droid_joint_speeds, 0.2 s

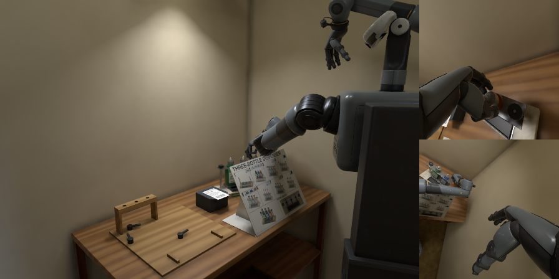R joints 143 30 -81 62 -69 104 -149, 387 117 691, -7 -39 -92, 89 39 -23, 96, tips 17 -13 122, 29 106 123, 6 107 125, -18 107 121. L joints 34 43 -26 71 14 -98 101, 621 483 184, 1 1 -100, -1 -100 -1, 40, tips 17 -18 123, 26 -75 125, 6 -75 124, -13 -40 67. Torso joints 792. Base. Camera -967 268 653, 93 29 -23, 29 -96 -1

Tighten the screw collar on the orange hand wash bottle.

[0.01, -0.01, 0.00, 0.00, 0.00, 0.00, 0.01, 0.00, 0.000, 0.000, 0.000, 0.000, 0.000, 0.000, 0.000, 0.000, 0.000, 0.000, 0.000, 0.000, 0.43, -0.32, 0.05, -0.74, -0.06, -0.43, 0.67, 0.58, 0.000, 0.000, 0.000, 0.000, 0.000, 0.000, 0.000, 0.000, 0.000, 0.000, 0.000, 0.000, 0.000, 0.000, 0.000, 0.00]
